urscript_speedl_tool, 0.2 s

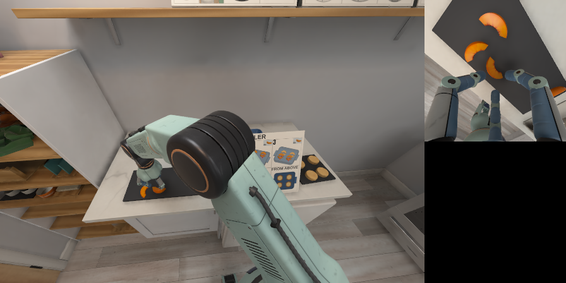R -256 579 336, -5 100 4, 91 3 40, 40, tips 0 -28 147, 25 14 147, -24 14 147. Base. Camera 656, 0 69 72, 100 0 0

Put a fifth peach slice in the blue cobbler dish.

speedl(in_tool([-0.028, -0.022, 0.051, -0.08, -0.16, 0.00]), a=5)
rq_move(182)
set_thumb([0.000, 0.000, 0.000])
set_index([0.000, 0.000, 0.000])
set_middle([0.000, 0.000, 0.000])
set_base([0.000, 0.000, 0.00])
